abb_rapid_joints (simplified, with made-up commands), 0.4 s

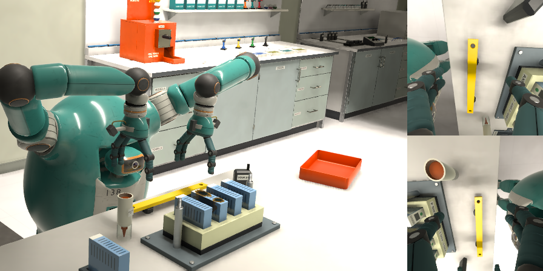R joints 134 66 -86 123 -52 85 81, 308 -107 152, -1 0 -100, -100 0 1, 113, tips 0 -66 145, 12 64 146, -12 64 146. L joints 129 76 -89 130 -56 77 77, 307 134 115, -1 -11 -99, 100 0 -1, 113, tips 0 66 146, 12 -64 147, -12 -64 147. Torso joints 471. Base. Camera 1349 -989 676, -64 71 -30, 72 69 7
T_ROB_R: MoveAbsJ [134.3,66.4,-86.1,122.9,-52.2,84.9,81.3], v10, fine, tool0;
T_ROB_R: g_MoveTo 112.9;
T_ROB_R: Set_thumb [0.0,-65.9,145.4];
T_ROB_R: Set_index [11.5,64.2,146.4];
T_ROB_R: Set_middle [-11.5,63.9,146.4];
T_ROB_L: MoveAbsJ [129.4,75.9,-88.6,130.4,-56.1,77.0,77.4], v10, fine, tool0;
T_ROB_L: g_MoveTo 113.1;
T_ROB_L: Set_thumb [0.0,66.2,145.9];
T_ROB_L: Set_index [11.5,-64.1,146.8];
T_ROB_L: Set_middle [-11.5,-63.9,146.6];
Set_torso [471.2];
Set_base [0.0,0.0,0.0];

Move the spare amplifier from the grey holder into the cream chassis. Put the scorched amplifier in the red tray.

T_ROB_R: MoveAbsJ [135.0,70.5,-87.1,115.7,-51.4,91.5,72.1], v150, fine, tool0;
T_ROB_R: g_MoveTo 113.3;
T_ROB_R: Set_thumb [0.0,-66.4,145.1];
T_ROB_R: Set_index [11.5,64.7,146.3];
T_ROB_R: Set_middle [-11.5,63.8,146.5];
T_ROB_L: MoveAbsJ [130.6,72.2,-85.6,122.5,-51.9,77.1,75.6], v150, fine, tool0;
T_ROB_L: g_MoveTo 112.9;
T_ROB_L: Set_thumb [0.0,65.5,144.9];
T_ROB_L: Set_middle [-11.5,-64.6,146.4];
Set_base [0.1,0.0,0.0];
